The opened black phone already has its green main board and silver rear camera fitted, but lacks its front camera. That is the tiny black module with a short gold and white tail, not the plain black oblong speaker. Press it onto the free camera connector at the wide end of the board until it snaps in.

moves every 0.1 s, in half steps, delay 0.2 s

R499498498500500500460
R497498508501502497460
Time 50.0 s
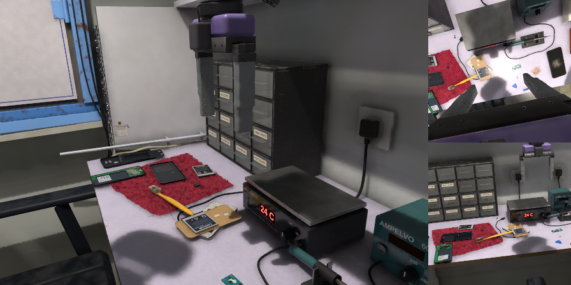C518 R498526373500600500544500410110e534459296

R492498521502504495460
R487504548504506489460
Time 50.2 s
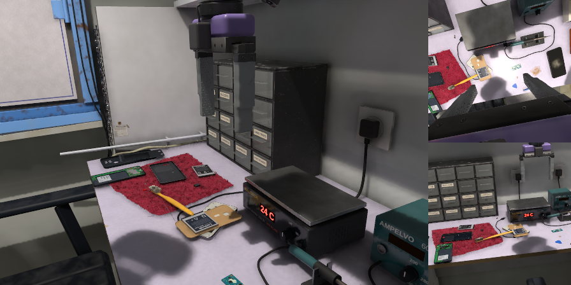C518 R498526374501600501543500410100e534459296

R485514576508510483460
R485524591509512478460
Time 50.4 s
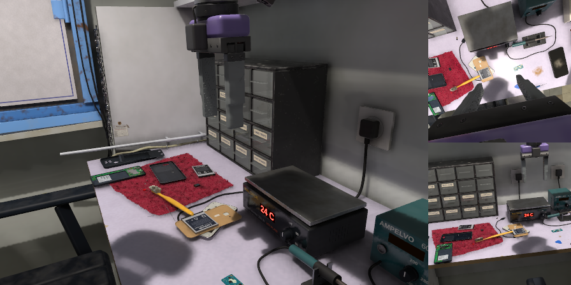C518 R497527379504600502541500409065e533458302

R490532591509512478472
R495538588509512478500
